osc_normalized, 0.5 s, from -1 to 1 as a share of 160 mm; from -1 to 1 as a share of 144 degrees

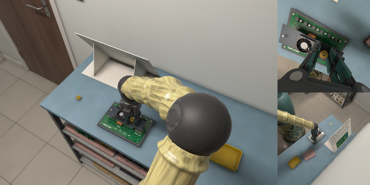R 657 -132 84, 0 -1 -100, -13 -99 1, 29. Base. Camera 129 -306 997, 59 15 -79, 22 -98 -3

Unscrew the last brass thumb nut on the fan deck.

[0.002, 0.002, -0.004, -0.002, -0.001, -0.435, 0.48, 0.000, 0.000, 0.000]
